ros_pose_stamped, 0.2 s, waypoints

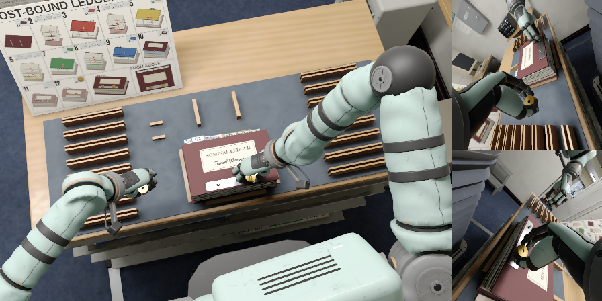R 328 -39 98, 0 0 -100, 12 99 0, 23, tips 13 21 104, 20 57 104, 5 55 104. L 344 215 124, 0 0 -100, -50 87 0, 17, tips 13 -23 104, 20 -52 105, 5 -54 105. Base. Camera 57 90 1132, 32 -8 -95, -21 -98 1
right_pose: {position: {x: 0.3277, y: -0.0392, z: 0.0978}, orientation: {x: -0.062, y: -0.998, z: -0.001, w: 0.000}}
right_gripper: {position: 0.0226}
right_thumb: {thumb_x: 0.0133, thumb_y: 0.0211, thumb_z: 0.1040}
right_index: {index_x: 0.0203, index_y: 0.0572, index_z: 0.1045}
right_middle: {middle_x: 0.0054, middle_y: 0.0554, middle_z: 0.1043}
left_pose: {position: {x: 0.3435, y: 0.2153, z: 0.1243}, orientation: {x: -0.258, y: 0.966, z: 0.000, w: 0.001}}
left_gripper: {position: 0.0167}
left_thumb: {thumb_x: 0.0129, thumb_y: -0.0233, thumb_z: 0.1042}
left_index: {index_x: 0.0203, index_y: -0.0516, index_z: 0.1048}
left_middle: {middle_x: 0.0052, middle_y: -0.0535, middle_z: 0.1049}
base: {forward: 0.0000, left: 0.0000, turn_left: 0.000}

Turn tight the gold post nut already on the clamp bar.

right_pose: {position: {x: 0.3276, y: -0.0394, z: 0.0979}, orientation: {x: -0.062, y: -0.998, z: 0.000, w: 0.000}}
right_gripper: {position: 0.0279}
right_thumb: {thumb_x: 0.0133, thumb_y: 0.0175, thumb_z: 0.1042}
right_index: {index_x: 0.0203, index_y: 0.0592, index_z: 0.1045}
right_middle: {middle_x: 0.0054, middle_y: 0.0584, middle_z: 0.1045}
left_pose: {position: {x: 0.3434, y: 0.2153, z: 0.1245}, orientation: {x: -0.258, y: 0.966, z: 0.000, w: 0.001}}
left_gripper: {position: 0.0018}
left_thumb: {thumb_x: 0.0134, thumb_y: -0.0332, thumb_z: 0.1018}
left_index: {index_x: 0.0197, index_y: -0.0485, index_z: 0.1038}
left_middle: {middle_x: 0.0052, middle_y: -0.0480, middle_z: 0.1027}
base: {forward: 0.0000, left: -0.0001, turn_left: 0.000}
